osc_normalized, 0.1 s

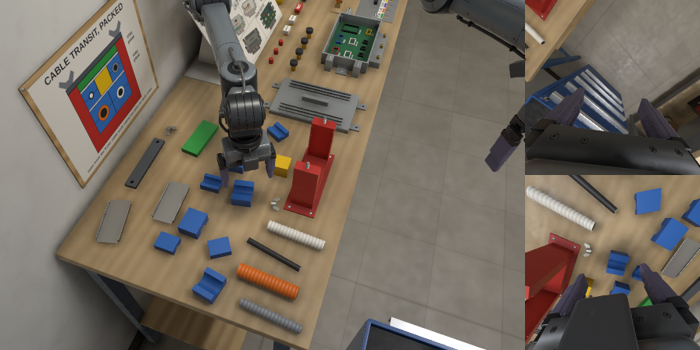R 388 -253 122, 0 0 -100, 0 -100 0, 94. L 611 197 316, 0 0 -100, 0 100 0, 94. Base. Camera 926 -365 894, -56 15 -81, 27 96 0

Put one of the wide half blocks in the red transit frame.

[0.000, 0.001, -0.038, 0.000, 0.000, 0.000, -1.00, 0.000, 0.001, -0.037, 0.000, 0.000, 0.000, -1.00, 0.000, 0.000, 0.000]
